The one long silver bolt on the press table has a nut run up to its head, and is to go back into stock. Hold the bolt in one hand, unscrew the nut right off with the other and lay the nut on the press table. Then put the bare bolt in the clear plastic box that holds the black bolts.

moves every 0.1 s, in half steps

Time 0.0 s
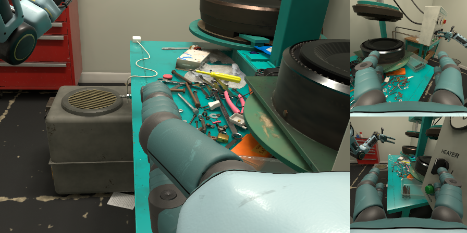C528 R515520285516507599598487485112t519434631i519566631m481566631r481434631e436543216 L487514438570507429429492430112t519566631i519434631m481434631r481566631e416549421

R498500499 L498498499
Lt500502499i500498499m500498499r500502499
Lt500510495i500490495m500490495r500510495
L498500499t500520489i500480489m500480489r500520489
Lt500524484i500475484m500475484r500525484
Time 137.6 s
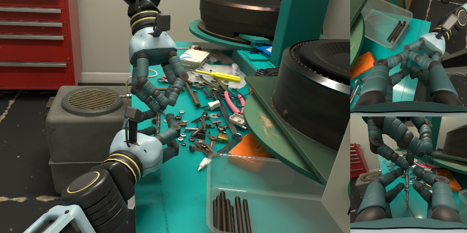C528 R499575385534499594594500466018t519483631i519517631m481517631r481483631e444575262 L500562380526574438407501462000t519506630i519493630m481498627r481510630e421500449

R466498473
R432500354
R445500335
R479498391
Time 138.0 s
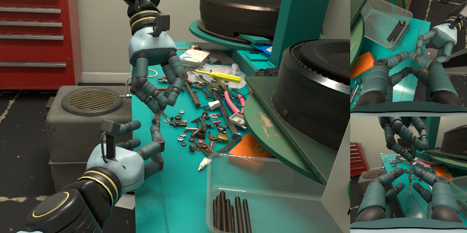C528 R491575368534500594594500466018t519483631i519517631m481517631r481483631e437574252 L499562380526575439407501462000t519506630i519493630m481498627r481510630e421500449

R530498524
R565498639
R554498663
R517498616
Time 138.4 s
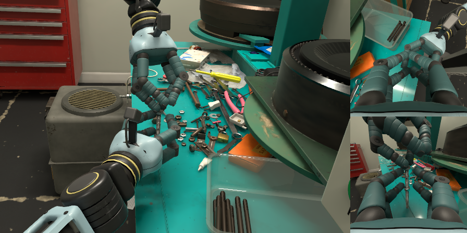C528 R499575384534499594594500466018t519483631i519517631m481517631r481483631e444575262 L500562380526574438407501462000t519506630i519493630m481498627r481510630e421500449

R468500485
R435500361
R443500334
R474498382
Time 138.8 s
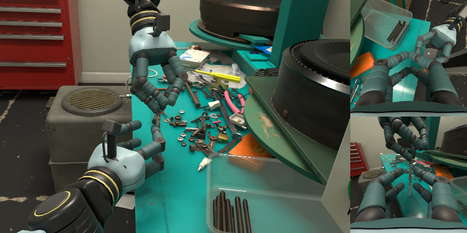C528 R492576372534500594594500466018t519483631i519517631m481517631r481483631e438574252 L499562380526575438407501462000t519506630i519493630m481498627r481511630e421500449

R524498512
R563500632
R557498666
R524496624
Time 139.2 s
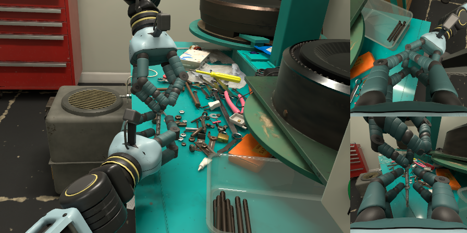C528 R499576384534499594594501466018t519483631i519517631m481517631r481483631e444575261 L500562380526574438407501462000t519506630i519493630m481498627r481510630e421500449

R474498497
R436500369
R440502332
R470498374
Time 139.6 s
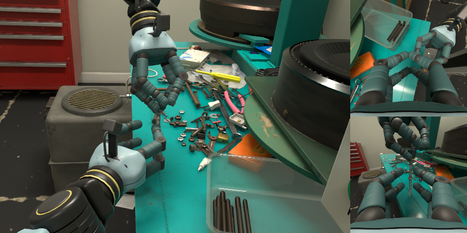C528 R491576369534500594594500466018t519483631i519517631m481517631r481483631e439574252 L499562380526575438407501462000t519506630i519493630m481498627r481511630e421500449

R520498498
R562500624
R560498665
R526498631
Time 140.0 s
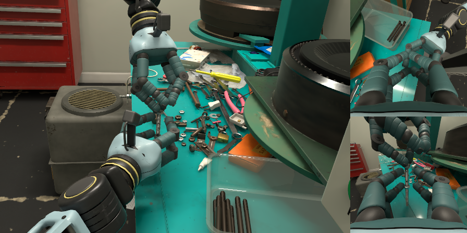C528 R499576383534499594594501466018t519483631i519517631m481517631r481483632e445575260 L500562380526574438407501462000t519506630i519493630m481498627r481510630e421500449

R477500513
R438502379 Lm500498502
R438500330
R466498366
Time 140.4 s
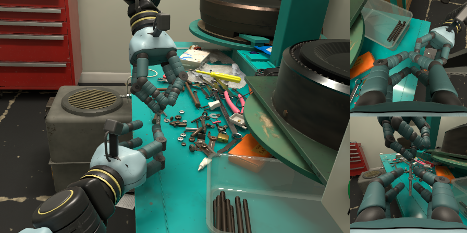C528 R492576373534500594594500466018t519483631i519517631m481517631r481483631e439574253 L499562380526575438407501462000t519506630i519493630m481498627r481511630e421500449

R515496484
R558500613
R561500667
R531498637
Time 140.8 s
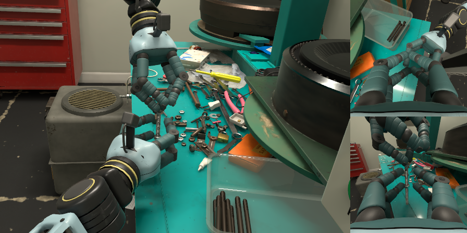C528 R498576383534499594594500466018t519483631i519517631m481517631r481483632e445575259 L500562380526574438407501462000t519506630i519493630m481498627r481511630e421500449

R483500528
R441502391
R434500332
R461498359
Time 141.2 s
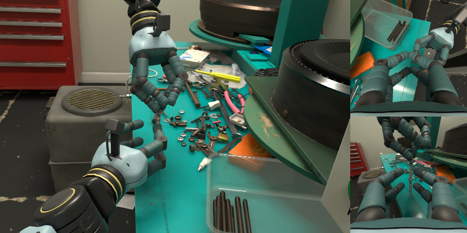C528 R492576370534500594594500466018t519483631i519517631m481517631r481483631e440574254 L499562380526575438407501462000t519506630i519493630m481498627r481511630e421500449

R509496469
R555500601
R564500664
R535498643
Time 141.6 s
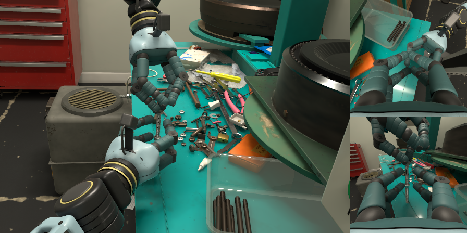C528 R497576378534499594594500466018t519483631i519517631m481517631r481483631e445574258 L500562380526575439407501462000t519506630i519493630m481498627r481511630e421500449

R489500542
R444502404
R436500334
R459498352
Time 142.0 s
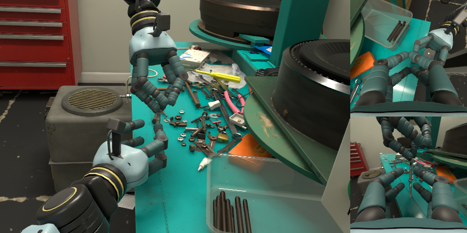C528 R492577371534500594594500466018t519483631i519517631m481517631r481483631e441574254 L499562380526575438407501462000t519506630i519493630m481498627r481511630e421500449

R491496416
hold
R507500491
hold
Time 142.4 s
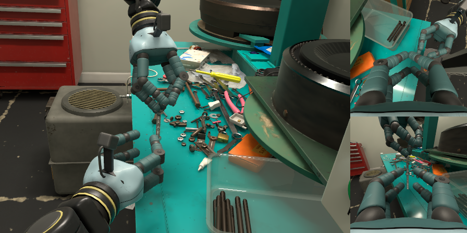C528 R492577365534500594594501466018t519483631i519517631m481517631r481483631e444571243 L500562380526574438407501462000t519506630i519493630m481498627r481511630e421500449

hold
hold
hold
R534498586
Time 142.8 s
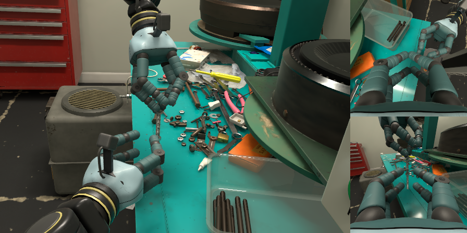C528 R492576364534500594594501466018t519483631i519517631m481517631r481483631e444571242 L500562380526575438407501462000t519506630i519493630m481498627r481511630e421500449

R558498664
R549496672
R514496611
R466500473
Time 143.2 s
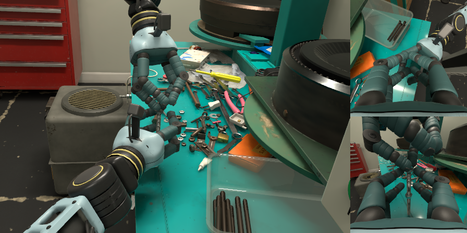C528 R498576387534499594594500466018t519483631i519517631m481517631r481483631e447575265 L500562381526574438407501462000t519506630i519493630m481498627r481511630e421500449

R434500355
R445500335
R478498393
R530498529
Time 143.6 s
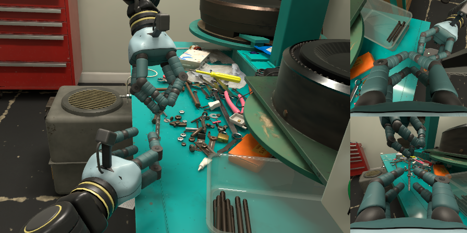C528 R491576366534500594594500466018t519483631i519517631m481517631r481483631e441572246 L499562379526575439407501462000t519506630i519493630m481498627r481511630e421500449

R566500645
R554498663
R514498608
R464500471
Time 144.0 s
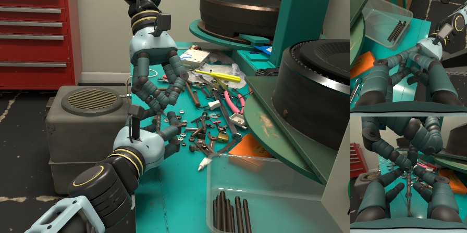C528 R498576387534499594594500466018t519483631i519517631m481517631r481483631e447575265 L500562381526574438407501462000t519506630i519493630m481498627r481511630e421500449

R432500354
R445500335
R478498393
R532498528
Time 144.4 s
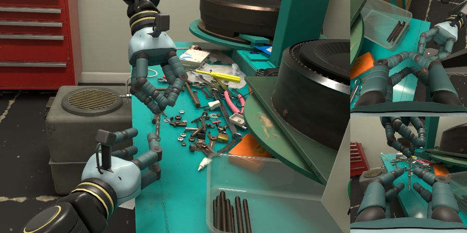C528 R491577366534500594594500466018t519483631i519517631m481517631r481483631e441572246 L499562379526575439407501462000t519506630i519493630m481498627r481511630e421500449

R567500643
R554498663
R515498609
R464500474
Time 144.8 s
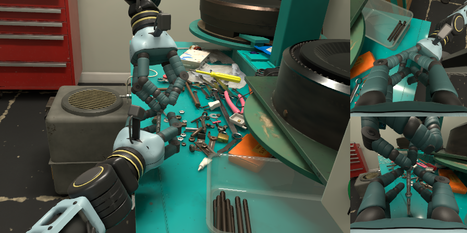C528 R498577387534499594594500466018t519483631i519517631m481517631r481483631e447575265 L500562381526574438407501462000t519506630i519493630m481498627r481511630e421500449

R431500355
R443500334
R479498391 Lm500497502
R532498528
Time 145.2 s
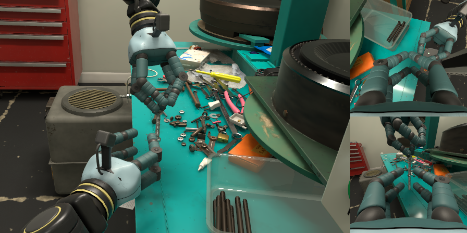C528 R491577366534500594594500466018t519483631i519517631m481517631r481483631e442572245 L499562379526575439407501462000t519506630i519493630m481498627r481511630e421500449

R567500643
R553498665
R515498609
R466500473
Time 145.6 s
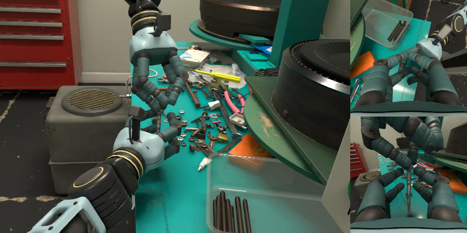C528 R498577387534499594594500466018t519483631i519517631m481517631r481483632e448575265 L500562381526574438407501462000t519506630i519493630m481498627r481510630e421500449

R432502354
R443500334
R479498391
R532498528
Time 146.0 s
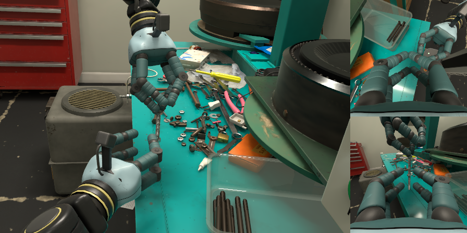C528 R491577366534500594594500466018t519483631i519517631m481517631r481483631e442572245 L499562379526575439407501462000t519506630i519493630m481497627r481510630e421500449

R566500645
R553498665
R515498609
R466500473 Lm500498502
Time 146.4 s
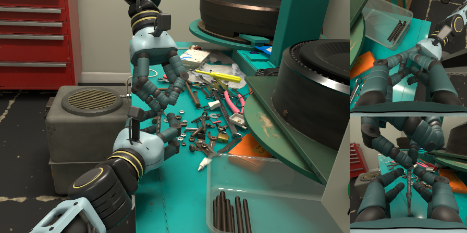C528 R498577387534499594594500466018t519483631i519517631m481517631r481483631e449574265 L500562381526574438407501462000t519506630i519493630m481498627r481510630e421500449

R432500354
R444500333
R479498391
R532498528
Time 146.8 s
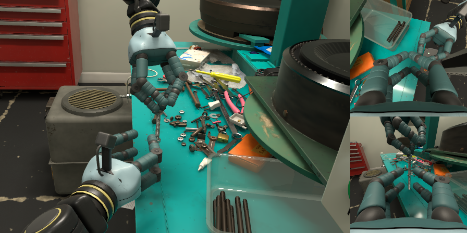C528 R491578366534500594594500466018t519483631i519517631m481517631r481483631e443572245 L499562379526575439407501462000t519506630i519493630m481498627r481510630e421500449

R566500645
R553498665
R514498608
R464500471
